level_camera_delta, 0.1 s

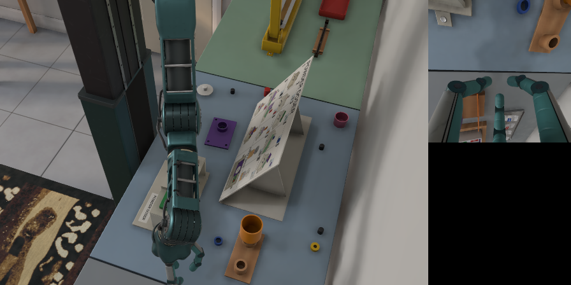R -78 1069 444, 15 97 -17, 72 -23 -66, 33, tips 0 -25 152, 22 12 153, -21 12 152. Base. Camera 1159, 0 78 62, 100 0 0

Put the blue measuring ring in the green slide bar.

R503505498500516493501t500500500i500500500m500500500 B500500500
